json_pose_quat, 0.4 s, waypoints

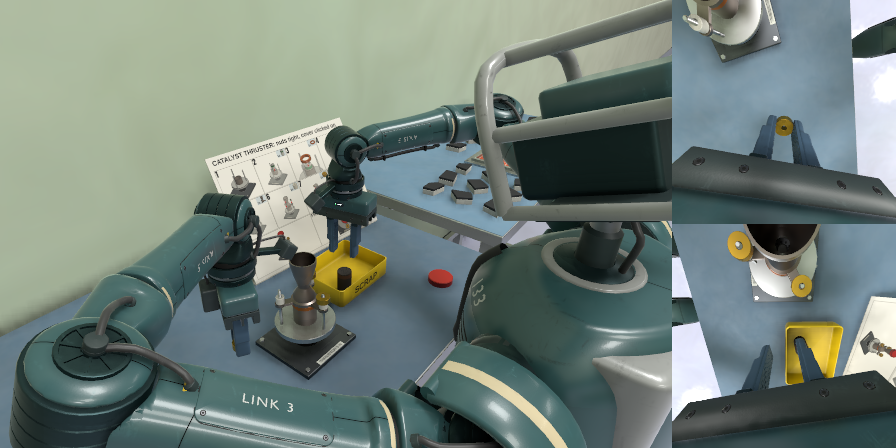R 463 -120 160, 0 1 -100, 97 22 1, 33. L 420 179 163, 0 1 -100, -87 49 0, 22. Base. Camera -29 497 672, 55 -67 -50, -77 -64 0
{"right": {"position": [0.463, -0.120, 0.160], "rotation": [0.002, -0.623, -0.782, -0.006], "gripper": 0.033}, "left": {"position": [0.420, 0.179, 0.163], "rotation": [0.002, -0.504, 0.864, 0.003], "gripper": 0.022}, "base": [0.000, 0.000, 0.000]}

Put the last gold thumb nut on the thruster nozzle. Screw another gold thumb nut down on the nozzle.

{"right": {"position": [0.436, -0.183, 0.147], "rotation": [0.003, -0.505, -0.863, -0.004], "gripper": 0.068}, "left": {"position": [0.468, 0.092, 0.170], "rotation": [0.003, -0.504, 0.864, 0.000], "gripper": 0.012}}
